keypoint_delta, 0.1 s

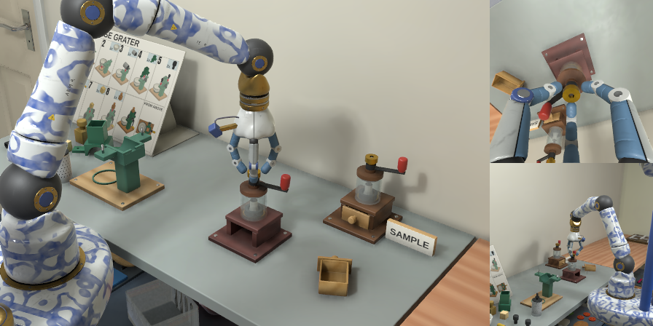R 18 679 1226, 0 100 0, 3 0 100, 35, tips 0 -25 147, 23 13 146, -22 13 146. Base. Camera 1708, 0 47 88, 100 0 0

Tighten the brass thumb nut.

R500500500524500505475500495t500499500i500500500m500500500
